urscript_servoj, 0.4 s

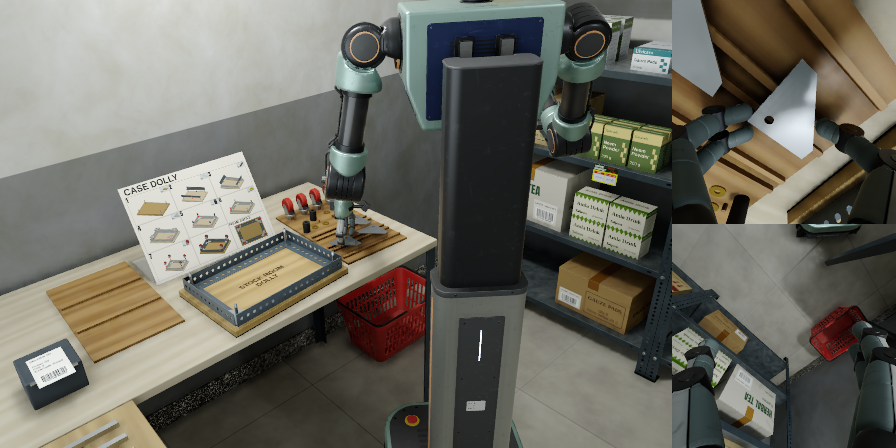R joints 20 10 90 10 -109 -90, 514 -301 221, 0 0 -100, 0 100 0, 126, tips 0 -75 146, 12 74 147, -12 74 147. L joints -7 10 85 10 -78 -15, 368 306 23, 0 0 -100, -97 25 0, 57, tips 0 38 135, 12 -36 137, -12 -37 137. Torso joints 917. Base. Camera -1214 288 895, 89 2 -46, 0 -100 -6
servoj([0.3436, 0.1797, 1.5642, 0.1796, -1.9081, -1.5720]) # right
rq_move(0) # right
set_thumb([0.000, -0.075, 0.146]) # right
set_index([0.012, 0.074, 0.147]) # right
set_middle([-0.012, 0.074, 0.147]) # right
servoj([-0.1153, 0.1792, 1.4817, 0.1792, -1.3692, -0.2664]) # left
rq_move(139) # left
set_thumb([0.000, 0.038, 0.135]) # left
set_index([0.012, -0.036, 0.137]) # left
set_middle([-0.012, -0.037, 0.137]) # left
set_torso([0.917])
set_base([0.000, 0.000, 0.0000])

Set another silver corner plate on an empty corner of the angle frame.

servoj([0.3496, 0.1764, 1.5553, 0.1752, -1.9070, -1.5738]) # right
servoj([-0.1061, 0.1759, 1.4461, 0.1761, -1.3461, -0.2718]) # left
set_thumb([0.000, 0.038, 0.136]) # left
set_index([0.012, -0.037, 0.137]) # left
set_middle([-0.012, -0.037, 0.136]) # left
set_base([0.000, 0.000, -0.0001])
